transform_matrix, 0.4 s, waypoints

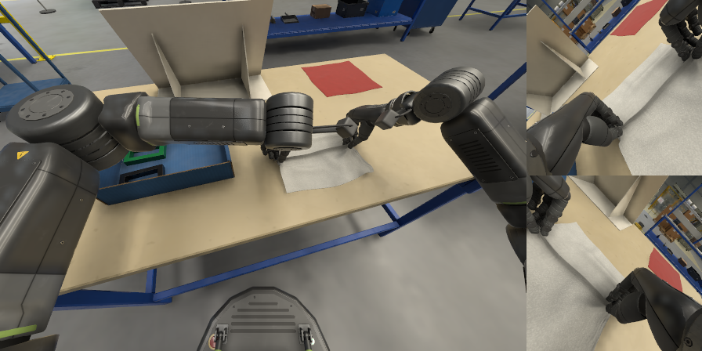R 582 -247 16, 2 1 -100, 88 47 2, 0, tips 15 37 125, 22 49 125, 4 49 126, -12 47 121, -27 49 109. L 530 -50 16, 3 0 -100, -100 -4 -3, 0, tips 15 -38 125, 23 -49 125, 3 -48 126, -12 -47 122, -28 -49 109. Base. Head 0 39. Camera 212 -2 374, 58 0 -82, 0 -100 0
right matrix: -0.472 0.881 0.018 0.582 0.882 0.472 0.008 -0.247 -0.002 0.019 -1.000 0.016; gripper: 0.000; thumb: 0.015 0.037 0.125; index: 0.022 0.049 0.125; middle: 0.004 0.049 0.126; ring: -0.012 0.047 0.121; little: -0.027 0.049 0.109
left matrix: 0.038 -0.999 0.027 0.530 -0.999 -0.038 -0.002 -0.050 0.003 -0.027 -1.000 0.016; gripper: 0.000; thumb: 0.015 -0.038 0.125; index: 0.023 -0.049 0.125; middle: 0.003 -0.048 0.126; ring: -0.012 -0.047 0.122; little: -0.028 -0.049 0.109
base: 0.000 0.000 0.000
head: 0.000 0.682

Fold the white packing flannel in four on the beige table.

right matrix: -0.472 0.882 0.014 0.583 0.882 0.472 0.008 -0.247 0.000 0.016 -1.000 0.041; thumb: 0.019 0.067 0.111; index: 0.019 0.032 0.118; middle: 0.005 0.040 0.121; ring: -0.012 0.048 0.121; little: -0.028 0.049 0.109
left matrix: 0.038 -0.999 0.026 0.531 -0.999 -0.038 -0.001 -0.049 0.002 -0.026 -1.000 0.042; thumb: 0.019 -0.069 0.110; index: 0.019 -0.032 0.117; middle: 0.005 -0.040 0.120
